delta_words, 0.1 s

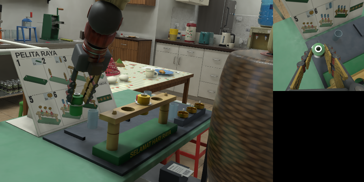R -155 241 828, -29 85 44, 84 1 54, 38. Camera 410, 2 25 97, 100 -9 0

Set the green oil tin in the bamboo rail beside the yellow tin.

R right 35 up 39 near 6 cw 1 tipright 1 close 9
